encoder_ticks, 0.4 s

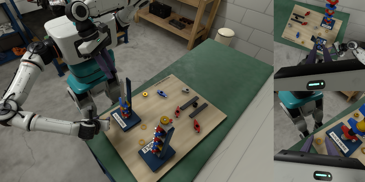R joints 77 49 -96 94 -57 78 -99, 356 -145 40, -47 47 -75, 71 71 0, 51. L joints 135 -5 -91 82 -65 100 112, 383 -61 362, 34 17 -93, 45 -89 0, 25. Torso joints 380. Base. Camera 832 -311 835, -49 43 -76, 66 76 1
2925,2605,958,3112,1400,2936,921,51,3588,1990,1007,2983,1309,3182,3321,25,380,0,0,2048

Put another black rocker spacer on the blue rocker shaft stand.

2925,2604,958,3111,1400,2936,921,52,3578,2004,998,2978,1296,3180,3300,0,380,0,0,2048
